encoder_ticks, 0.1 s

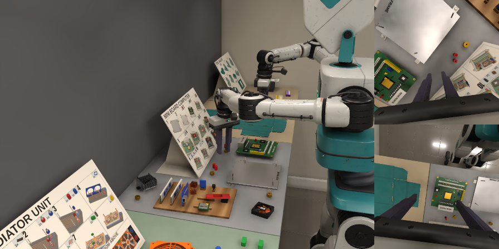R joints 121 70 -115 122 -79 88 -130, 370 -310 168, 0 0 -100, 0 100 0, 128. L joints 86 -6 -96 58 89 -78 21, 511 -91 55, 4 -7 -100, 69 72 -2, 32. Torso joints 402. Base. Camera 200 1303 722, 30 -88 -36, -95 -31 -3
3419,2843,743,3436,1147,3052,566,128,3023,1976,950,2709,3062,1159,2290,32,402,0,0,2048

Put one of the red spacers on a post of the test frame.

3419,2843,744,3436,1147,3053,567,128,3020,1978,955,2690,3058,1134,2474,32,402,0,0,2048
